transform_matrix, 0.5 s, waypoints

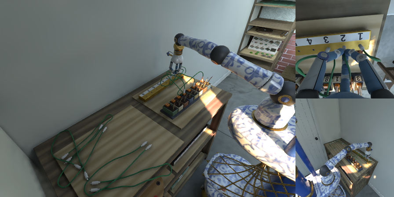R 708 -67 925, 5 -1 -100, -57 -82 -2, 0, tips 0 -11 147, 5 4 149, -4 4 149. Base. Camera 100 843 1537, 55 -55 -63, -72 -69 -3
matrix: 0.818 -0.572 0.053 0.708 -0.572 -0.820 -0.010 -0.067 0.049 -0.022 -0.999 0.925; gripper: 0.000; thumb: 0.000 -0.011 0.147; index: 0.005 0.004 0.149; middle: -0.004 0.004 0.149
base: 0.000 0.000 0.000

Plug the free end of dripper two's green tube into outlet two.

matrix: 0.818 -0.572 0.053 0.708 -0.573 -0.820 -0.010 -0.066 0.049 -0.022 -0.999 0.927; thumb: 0.000 -0.003 0.144; index: -0.008 -0.005 0.141; middle: 0.008 -0.005 0.141
